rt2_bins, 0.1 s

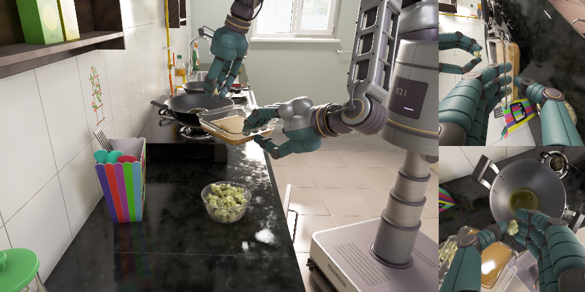R 902 -185 305, 25 -30 -92, -62 -78 8, 21, tips 0 -26 231, 37 21 234, 0 24 235, -37 20 234. L 828 81 222, 33 -85 -41, -15 38 -91, 4, tips 0 18 230, 37 -15 236, 0 -14 236, -37 -14 236. Camera 1226 914 579, -28 -87 -40, -95 30 1

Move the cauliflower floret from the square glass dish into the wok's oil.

0 129 121 128 122 126 138 247 128 128 128 128 128 128 128 128 128 128 128 128 128 128 128 128 128 128 255 128 128 128 128 128 128 128 128 128 128 128 128
